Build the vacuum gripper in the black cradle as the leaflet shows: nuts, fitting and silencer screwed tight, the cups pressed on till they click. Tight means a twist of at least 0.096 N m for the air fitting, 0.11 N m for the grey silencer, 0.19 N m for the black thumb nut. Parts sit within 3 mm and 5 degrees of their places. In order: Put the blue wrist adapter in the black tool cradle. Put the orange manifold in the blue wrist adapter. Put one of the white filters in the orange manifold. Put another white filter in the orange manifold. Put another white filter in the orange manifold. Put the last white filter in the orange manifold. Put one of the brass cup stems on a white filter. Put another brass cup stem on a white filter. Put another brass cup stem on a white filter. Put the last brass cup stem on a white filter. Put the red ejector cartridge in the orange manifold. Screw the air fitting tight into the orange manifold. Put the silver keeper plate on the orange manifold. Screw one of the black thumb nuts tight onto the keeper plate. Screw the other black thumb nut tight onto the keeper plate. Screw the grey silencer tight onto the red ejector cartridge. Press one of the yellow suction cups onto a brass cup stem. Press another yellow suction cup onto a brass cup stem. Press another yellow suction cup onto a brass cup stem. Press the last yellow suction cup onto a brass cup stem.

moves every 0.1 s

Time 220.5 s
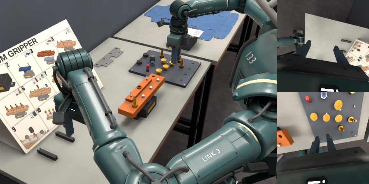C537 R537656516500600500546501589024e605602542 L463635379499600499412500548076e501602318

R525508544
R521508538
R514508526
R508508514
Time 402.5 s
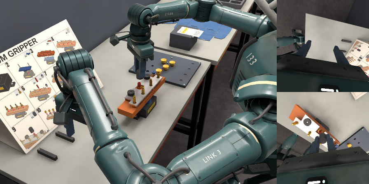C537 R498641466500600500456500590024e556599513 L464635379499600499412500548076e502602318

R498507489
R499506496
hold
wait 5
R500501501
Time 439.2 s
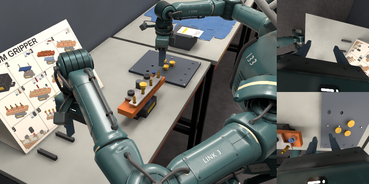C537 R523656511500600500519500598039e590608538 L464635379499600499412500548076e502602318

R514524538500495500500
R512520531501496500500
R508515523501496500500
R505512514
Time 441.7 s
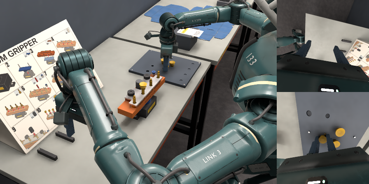C537 R527671525500600501513499599024e600614540 L464635379499600499412500548076e502602318

R500492500
R500483498
R498478493500501500500
R496479486500503500500
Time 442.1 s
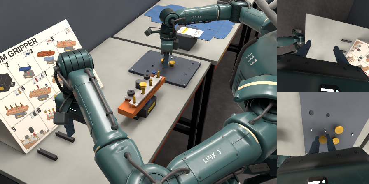C537 R527666524500600500514500599024e600612541 L464635379499600499412500548076e502602318

R491477474500505500500e485490497
R488474462500506500500e476487494
R486472456500507499500e471490491
R485471454499508499500e469490489
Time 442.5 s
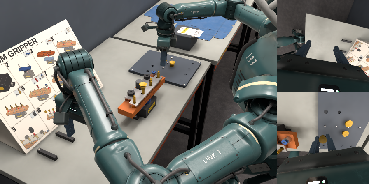C537 R523655510500600501522499598024e591608538 L464635379499600499412500548076e502602318

R485471454499508500500
R485472454500508500500
R485474452500508500500
R484479451500508500500
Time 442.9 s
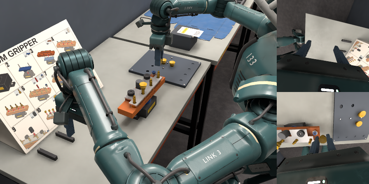C537 R516644490500600500533500594024e576603531 L464635379499600499412500548076e502602318

R484486451500508500500
R485493453499508500500
R488498462499507500500
R492501473500505501500
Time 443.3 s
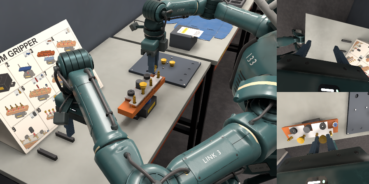C537 R510640471501600500544500590024e563600521 L464635379499600499412500548076e502602318

R495505484500503501500
R497508491
hold
hold
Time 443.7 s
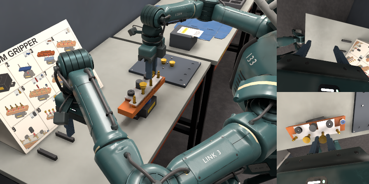C537 R508642466500600500546500589024e560601518 L464635379499600499412500548076e502602318

hold
R500501500
R500501500
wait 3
R499502500
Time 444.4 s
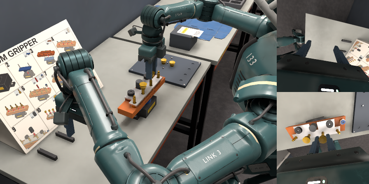C537 R508642466500600500546500589024e560601518 L464635379499600499412500548076e502602318

R499504500
R499505500
R500505500
R500506500
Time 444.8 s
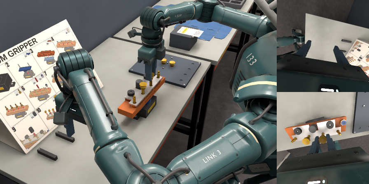C537 R508644466500600500546500589024e560602518 L464635379499600499412500548076e502602318

R500507500
R500508500
R500505500
hold
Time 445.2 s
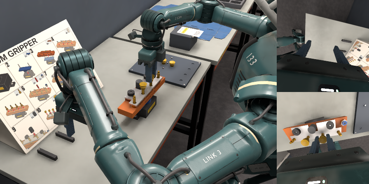C537 R508646467500600500546500589024e560603518 L464635379499600499412499548076e502602318

hold
R500500500
hold
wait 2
R499500500500500500514
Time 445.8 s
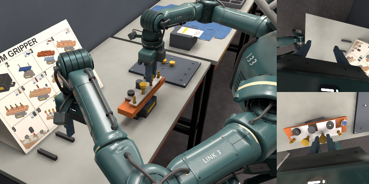C537 R508646467500600500546500589024e560603518 L464635379499600499412500548076e502602318

R500500500500500500509
R500500500
hold
hold
hold
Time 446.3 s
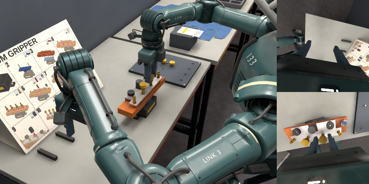C537 R508646467500600500546500589033e560603518 L464635379499600499412500548076e502602318

R500494500
R501487502
R504484510
R508487522500500500506
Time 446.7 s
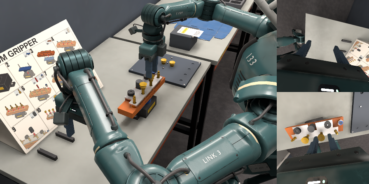C537 R509641469500600500546500589034e561601519 L464635379499600499412500548076e502602318

R514496536
R518504546
R520511551
R520516551
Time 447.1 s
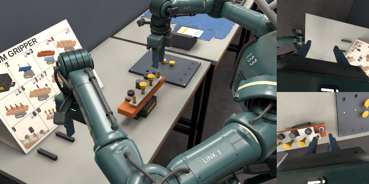C537 R517643488500600500546500589039e574602530 L464635379499600499412500548076e502602318

R520520550
R520522549
R520523548
R519524548
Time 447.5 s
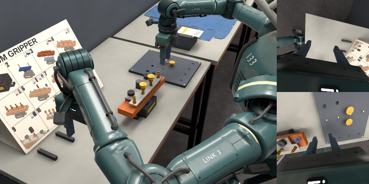C537 R526652509500600500546500589039e591607538 L464635379499600499412500548076e502602318

R519524548
R519523548
R518521544
R515519538
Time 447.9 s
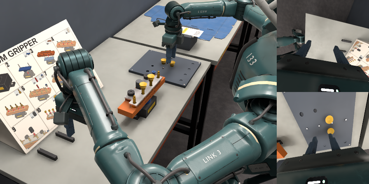C537 R533662528500600500546500589039e605610542 L464635379499600499412500548076e502602318

R510515526
R506512514
R502506505
hold
